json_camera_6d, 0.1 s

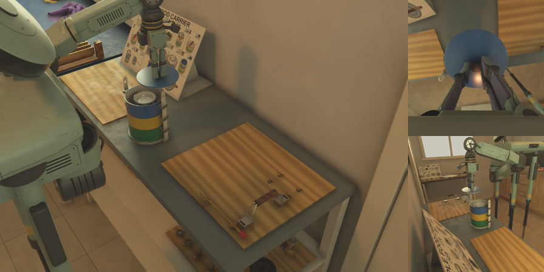R -150 -211 1351, 1 78 63, 45 56 -70, 22. Base. Camera 1742, 0 -78 -63
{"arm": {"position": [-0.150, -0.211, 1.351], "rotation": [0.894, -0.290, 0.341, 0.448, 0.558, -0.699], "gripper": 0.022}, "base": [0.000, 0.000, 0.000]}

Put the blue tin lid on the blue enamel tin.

{"arm": {"position": [-0.192, -0.218, 1.374], "rotation": [0.898, -0.279, 0.340, 0.440, 0.564, -0.699], "gripper": 0.014}, "base": [0.000, 0.000, 0.000]}
